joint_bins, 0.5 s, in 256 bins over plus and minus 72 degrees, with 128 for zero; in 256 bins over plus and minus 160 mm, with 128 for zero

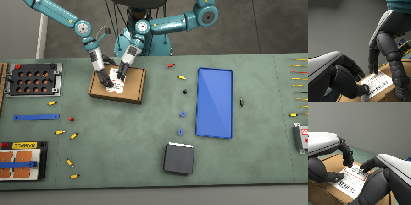R joints 76 25 -112 99 -1 -38 123, 486 27 83, 9 50 -86, 95 21 22, 96, tips 15 -11 122, 21 106 124, 4 106 126. L joints 23 29 -65 108 -51 -59 97, 486 74 98, 67 -19 -71, -74 -8 -67, 19, tips 15 -31 124, 21 -64 125, 4 -65 126. Torso joints 355. Base. Camera 791 307 1007, -24 -6 -97, -26 96 0

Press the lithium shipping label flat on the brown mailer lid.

128 128 128 128 128 128 128 231 128 128 128 128 128 128 128 128 128 125 129 126 132 126 125 128 71 128 129 128 128 128 128 128 128 128 128 128 128 128
